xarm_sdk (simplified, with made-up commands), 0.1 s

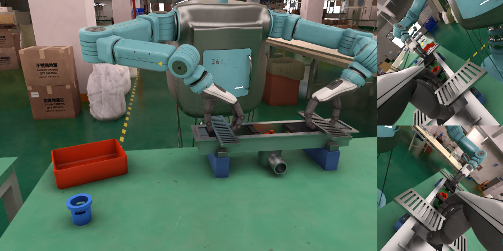R 457 -147 126, 0 2 -100, 18 98 2, 50, tips 15 12 124, 21 77 125, 4 77 125. L 509 147 123, 0 -2 -100, 17 98 -2, 50, tips 17 -11 124, 21 -76 126, 4 -76 126. Base. Camera 1185 -457 438, -90 26 -36, 28 96 -1
right.set_servo_cartesian([456.8, -146.6, 126.3, 178.7, -0.3, 169.7])
right.set_gripper_position(441)
right.move_thumb(14.9, 12.3, 124.4)
right.move_index(20.8, 77.0, 125.3)
right.move_middle(3.9, 77.1, 125.5)
left.set_servo_cartesian([508.6, 147.3, 122.6, -179.1, 0.2, 170.0])
left.set_gripper_position(441)
left.move_thumb(16.5, -11.3, 124.4)
left.move_index(21.2, -76.1, 125.6)
left.move_middle(4.0, -76.0, 125.8)
base.move(0.0, 0.0, 0.0)

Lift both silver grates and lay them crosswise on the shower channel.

right.set_servo_cartesian([456.8, -146.6, 128.3, 178.7, -0.3, 169.7])
right.set_gripper_position(480)
right.move_thumb(14.9, 10.3, 124.4)
right.move_index(20.9, 79.2, 125.3)
right.move_middle(3.9, 79.3, 125.5)
left.set_servo_cartesian([508.6, 147.3, 124.6, -179.0, 0.2, 170.0])
left.set_gripper_position(477)
left.move_thumb(16.5, -9.3, 124.4)
left.move_index(21.2, -79.1, 125.6)
left.move_middle(4.0, -78.2, 125.8)
